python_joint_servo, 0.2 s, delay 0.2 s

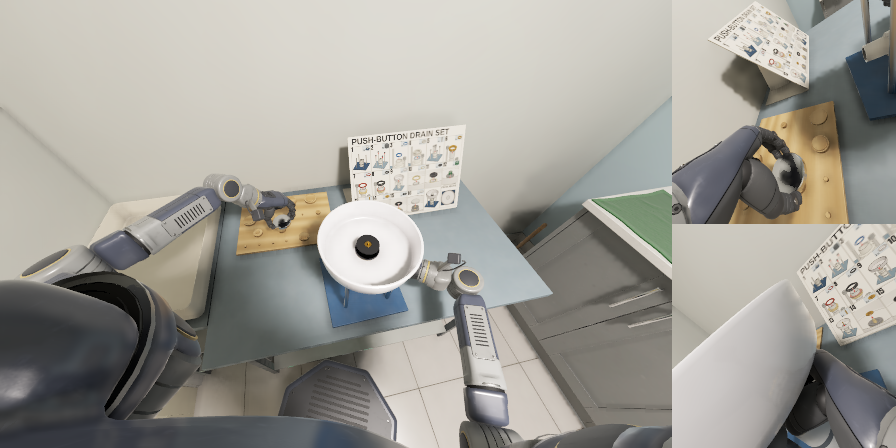R joints 58 10 -63 86 92 -74 -2, 404 6 138, -42 90 -14, 91 42 0, 15, tips 15 27 124, 16 67 125, 7 46 63, -10 43 56, -22 42 51. L joints 70 67 -94 83 84 -49 -27, 527 303 78, 0 0 -100, -81 58 0, 53, tips 15 -13 124, 24 -80 126, 7 -81 125, -9 -42 57, -21 -41 52. Torso joints 626. Base. Head 13 52. Camera 107 19 660, 60 14 -79, 23 -97 0
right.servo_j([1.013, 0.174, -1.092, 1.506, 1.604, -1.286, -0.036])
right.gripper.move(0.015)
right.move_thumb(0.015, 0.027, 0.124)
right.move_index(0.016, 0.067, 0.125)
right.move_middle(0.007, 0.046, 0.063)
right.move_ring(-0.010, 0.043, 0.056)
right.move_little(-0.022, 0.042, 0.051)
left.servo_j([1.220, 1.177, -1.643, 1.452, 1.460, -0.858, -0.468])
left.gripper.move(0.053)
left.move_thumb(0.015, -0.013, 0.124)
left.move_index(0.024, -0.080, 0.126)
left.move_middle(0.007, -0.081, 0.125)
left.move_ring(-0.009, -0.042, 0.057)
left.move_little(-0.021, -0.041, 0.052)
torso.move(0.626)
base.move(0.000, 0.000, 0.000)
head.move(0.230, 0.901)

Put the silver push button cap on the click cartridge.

right.servo_j([1.011, 0.173, -1.093, 1.501, 1.605, -1.284, -0.041])
right.gripper.move(0.000)
right.move_thumb(0.015, 0.043, 0.119)
right.move_index(0.018, 0.052, 0.121)
right.move_middle(0.007, 0.045, 0.063)
right.move_little(-0.021, 0.042, 0.051)
left.servo_j([1.203, 1.353, -1.559, 1.751, 1.386, -0.978, -0.045])
left.gripper.move(0.037)
left.move_thumb(0.016, -0.024, 0.123)
left.move_index(0.023, -0.075, 0.125)
left.move_middle(0.007, -0.074, 0.124)
left.move_ring(-0.010, -0.042, 0.056)
torso.move(0.627)
